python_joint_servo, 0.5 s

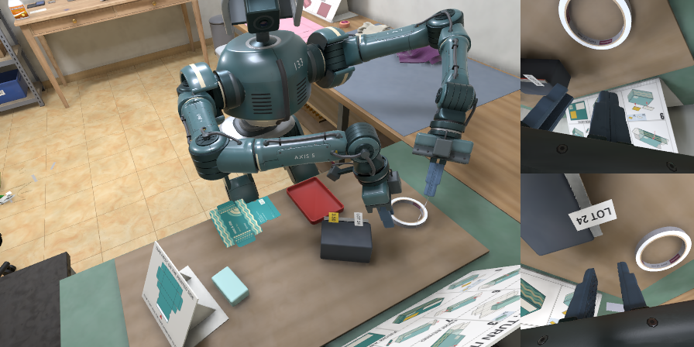R joints 94 13 -86 74 88 -75 12, 565 32 93, 25 27 -93, -77 64 -2, 26. L joints 116 46 -117 96 114 -41 -11, 567 142 121, 40 -50 -77, 79 62 1, 0. Torso joints 253. Base. Camera 925 -386 693, -70 26 -66, 42 90 -9
right.servo_j([1.648, 0.221, -1.496, 1.296, 1.528, -1.316, 0.201])
right.gripper.move(0.026)
left.servo_j([2.031, 0.807, -2.043, 1.682, 1.984, -0.723, -0.189])
left.gripper.move(0.000)
torso.move(0.253)
base.move(0.000, 0.000, 0.000)

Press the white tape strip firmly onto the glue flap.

right.servo_j([1.632, 0.182, -1.394, 0.949, 1.748, -1.497, -0.740])
left.servo_j([2.107, 0.479, -2.172, 1.556, 1.758, -0.622, 0.467])
torso.move(0.254)
